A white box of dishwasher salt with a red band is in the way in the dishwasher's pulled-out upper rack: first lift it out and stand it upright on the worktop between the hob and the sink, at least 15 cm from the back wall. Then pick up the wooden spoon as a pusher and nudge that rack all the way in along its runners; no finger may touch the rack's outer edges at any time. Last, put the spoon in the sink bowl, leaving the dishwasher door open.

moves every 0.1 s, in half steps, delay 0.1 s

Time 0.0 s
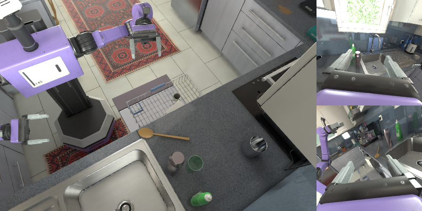C562 R392706328598507516514527405094e256694337 L496653385511511401401506490094e474712490

hold
R500504500 L500504500
R500516500e500518500 L500518500e500518500
R500536500e500536500 L500536500e500536500
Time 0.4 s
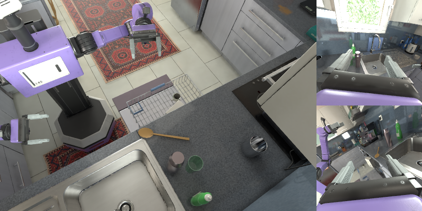C562 R392707328598507516514527405094e256694337 L496653385511511401401506490094e474712490

R500556500e500554500 L500556500e500554500
R500570500e500566500 L500570500e498566502
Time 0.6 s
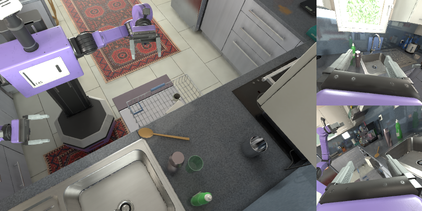C562 R392709328598507516514527405094e256698337 L496656385511511401401506490094e474716490

R500574500e500568498 L500574500e499572504
R500572500e500568498 L500572500e498570502
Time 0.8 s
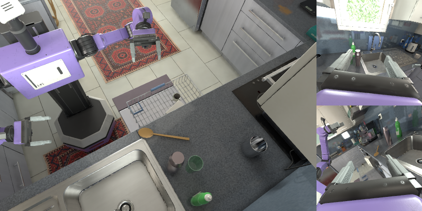C562 R392715328598507516514527405094e256703337 L496662385511511401401506490094e473721490

R500564500e500562500 L500564500e498564500
R500562500e500560500 L500560500e500560500
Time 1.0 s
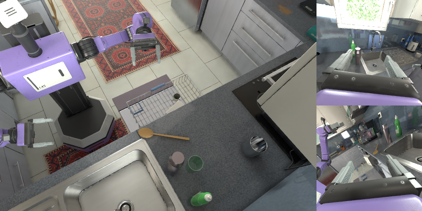C562 R392720328598507516514527405094e256708336 L496667385511511401401506490094e473727490

R500556500e500560500 L500556500e502558498
R500546500e500554502 L500546500e503550495
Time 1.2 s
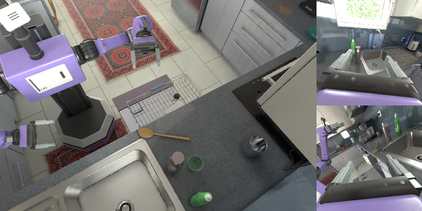C562 R392725328598507516514527405094e256713336 L496672385511511401401506490094e473731490

R500530500
hold
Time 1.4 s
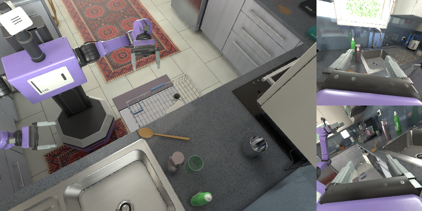C562 R392728328598507516514527405094e256717337 L497675385511511401401506490094e474735490

hold
hold
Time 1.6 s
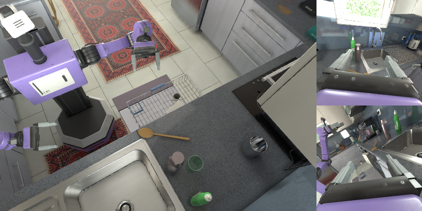C562 R392729328598507516514527405094e256717337 L497676385511511401401506490094e474735490

hold
L511526506504502499500
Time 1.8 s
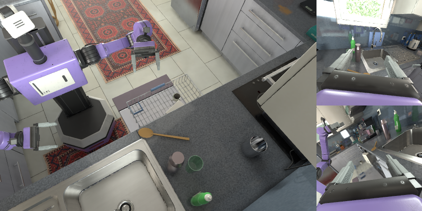C562 R392730328598507516514527405094e256717337 L497676385511511401401506490094e474735490

L524552510510504500500
L544588519516508499500
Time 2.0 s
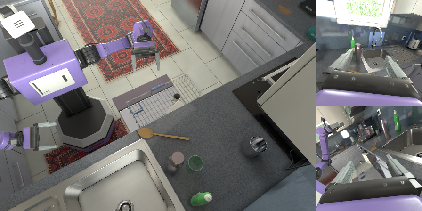C562 R392730328598507516514527405094e256717337 L497679386510513401401506491094e473736490

L557612524522510500500
L566628529526512499500
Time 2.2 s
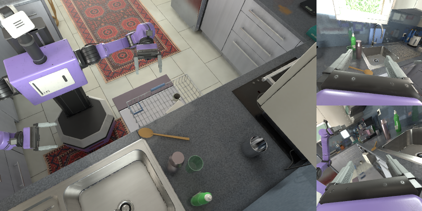C562 R392730328598507516514527405094e256717337 L503688388507519402400507494094e472739492

L568636530528514499500
L566638531528514499500
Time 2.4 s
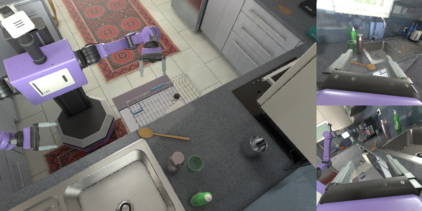C562 R392730328598507516514527405094e256717337 L507696389505524403400507497094e470741493

L568638530528514499500
L569638532528512499500
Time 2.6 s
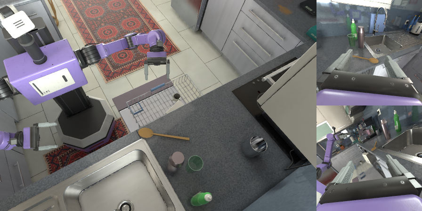C562 R392730328598507516514527405094e256717337 L513709392500533406400507502094e469742494

L569638532528512499500
L569640532528512499500
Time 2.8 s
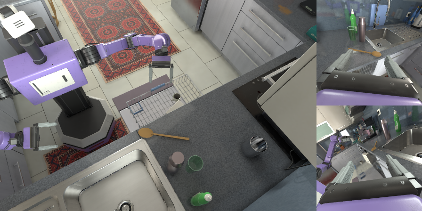C562 R392730328598507516514527405094e256717337 L517717394498538407400507505094e469743495

L569638532528514499500
L569638532528514499500
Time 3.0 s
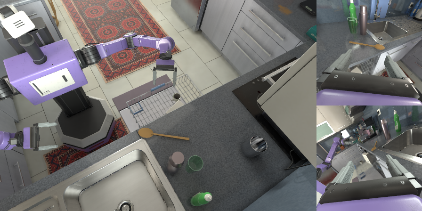C562 R392730328598507516514527405094e256717337 L522727397495544410401507509094e469742495

L569638534528512499500
L569638534528512499500
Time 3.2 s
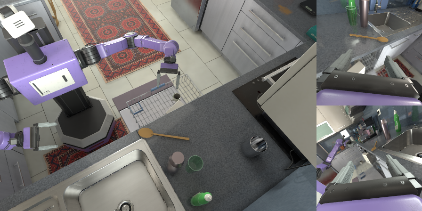C562 R392730328598507516514527405094e256717337 L527738399492550414401506513094e470741494

L569638534528512497500
L569636534528512497500
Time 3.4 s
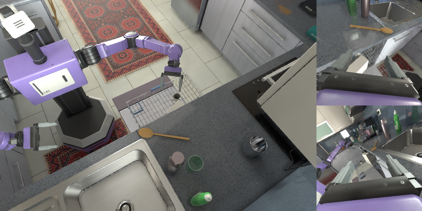C562 R392730328598507516514527405094e256717337 L532748402489556418402505517094e471739492

L571636534528512497500
L571636536528512499500
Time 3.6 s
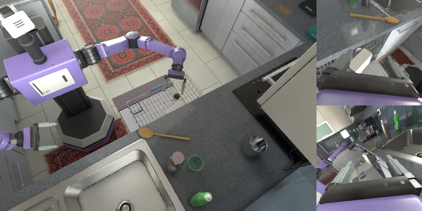C562 R392730328598507516514527405094e256717337 L538758404486562423402505521094e474737489

L571638536528512499500
L571638536528512499500
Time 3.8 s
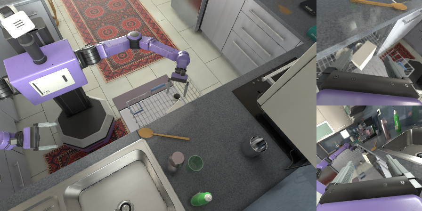C562 R392730328598507516514527405094e256717337 L544771408483569429403502526094e477733485

L570632536528510497500
L558608530524508496500
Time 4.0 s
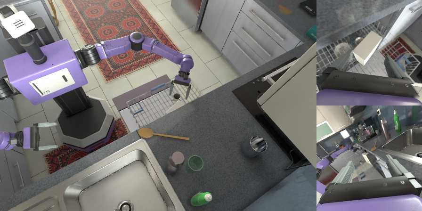C562 R392730328598507516514527405094e256717337 L548779410481572433404500528094e481729477

L545580522517506495500
L526548511511504496500
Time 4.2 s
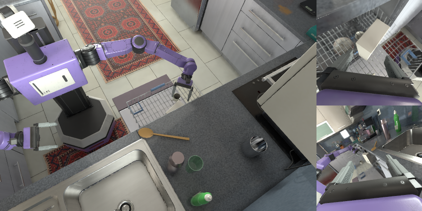C562 R392730328598507516514527405094e256717337 L552787412480576438405500530094e484727468

hold
hold
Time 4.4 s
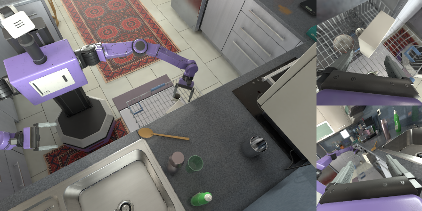C562 R392730328598507516514527405094e256717337 L553789413480577440405500531094e484728464

hold
L502500500
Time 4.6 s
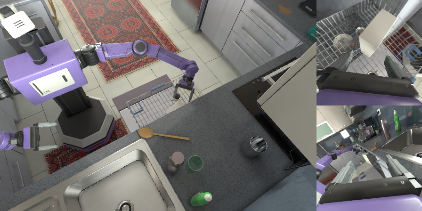C562 R392730328598507516514527405094e256717337 L554790413481578440405500531094e485728464

hold
hold
hold
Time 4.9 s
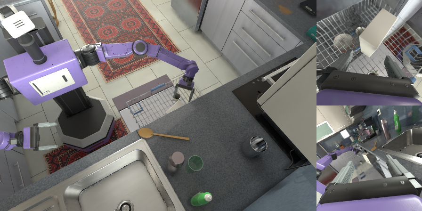C562 R392730328598507516514527405094e256717337 L554790413481578440405500531094e485728464

L495504485500504500500
L490508469500508500500
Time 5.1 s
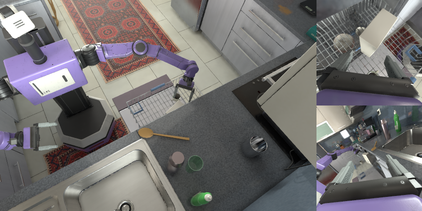C562 R392730328598507516514527405094e256717337 L554790412481578440405500531094e485728464

L483514448498514500500
L478518435498516500500
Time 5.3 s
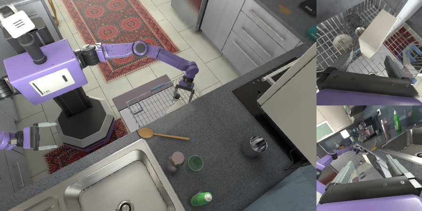C562 R392730328598507516514527405094e256717337 L552791408478578441406500535094e485728461

L471518430498518500500
L467520429498518500500
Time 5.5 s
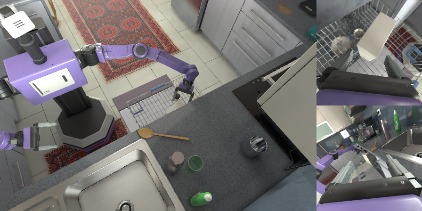C562 R392730328598507516514527405094e256717337 L551792404476577441408500538094e486729457

L464518435498518500500
L465516441498516500500
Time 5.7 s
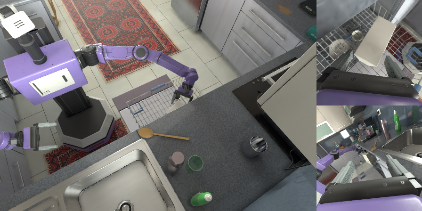C562 R392730328598507516514527405094e256717337 L548793399473577442409500542094e486729455

L471514452498512502500
L478510465500508500500
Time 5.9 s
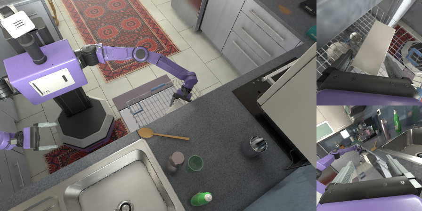C562 R392730328598507516514527405094e256717337 L546795395471577443411500546094e486730453

hold
L492502489500502500500
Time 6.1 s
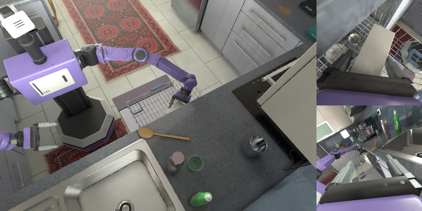C562 R392730328598507516514527405094e256717337 L544795392470577444412500548094e486730452

hold
L500500500500500500460
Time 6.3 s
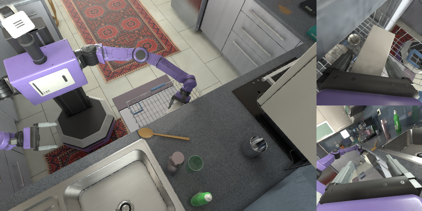C562 R392730328598507516514527405094e256717337 L544795392469577444412500548094e486730452

L500500500500500500460
L500500500500500500460
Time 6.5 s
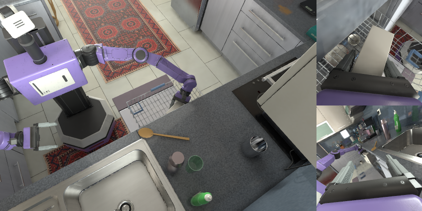C562 R392730328598507516514527405094e256717337 L544795392469577444412500548065e486730452

L500502500500500500490
L500502500500500500490
L500502500500500500490
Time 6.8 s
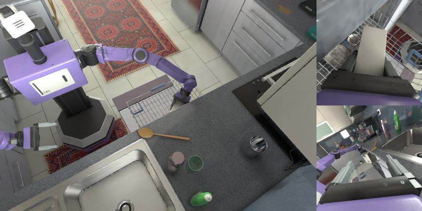C562 R392730328598507516514527405094e256717337 L544795392469577444412499548065e486730452

hold
hold
hold
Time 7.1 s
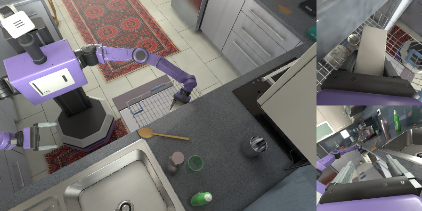C562 R392730328598507516514527405094e256717337 L544795392469577444412499548065e486730451

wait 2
L497490505
L490476514500498498500
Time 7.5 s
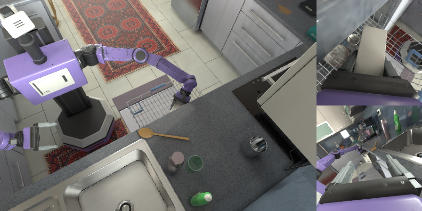C562 R392730328598507516514527405094e256717337 L544795392469577444412499548065e486730452

L474460535500488500500
L453444557500478500500
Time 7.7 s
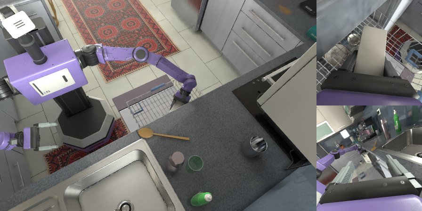C562 R393730328598507516514527405094e256717337 L544794394470578445412499547065e486728457

L433428569498466500500
L428412574498458500500e424574699
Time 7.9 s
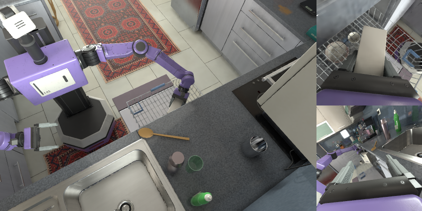C562 R393730328598507516514527405094e257717337 L540790399475578443408499540065e483727472

L447392558502452500500e425580650
L475372543508448499500e444554593
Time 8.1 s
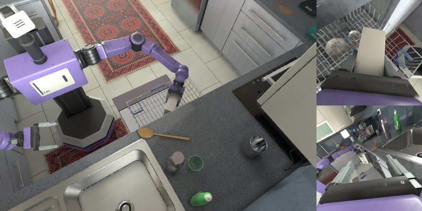C562 R393730328598507516514527405094e257717337 L534784404481579441404498529064e476734486

L503354526509446496500
L517344513512446498500
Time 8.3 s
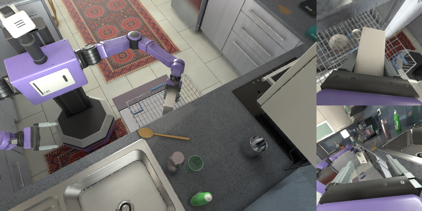C562 R392730328598507516514527405094e256717337 L534772407492582443401499512064e473737490

L523336502508448497500
L521332494504450497500
